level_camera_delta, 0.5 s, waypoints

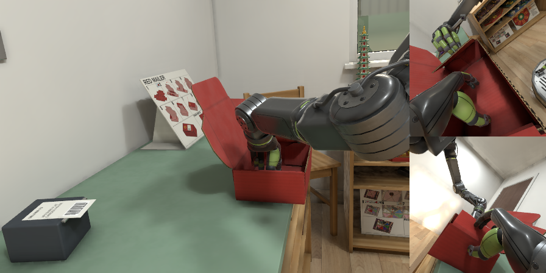R 196 268 929, -27 61 -75, -20 -79 -57, 46, tips 16 14 125, 24 74 125, 7 77 126, -10 40 66, -21 39 59. L 136 336 798, 0 100 0, -31 0 -95, 77, tips 17 0 125, 23 -94 125, 6 -91 124, -10 -41 65, -21 -39 59. Base. Camera 1132, -2 25 97, 100 10 0

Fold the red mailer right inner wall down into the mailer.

R499508497527500490476t500507500i500494500m500492499r500501497l500501498 L503512494496501500501t498501500i501501500m500499501r500500500l500500500 B500500500
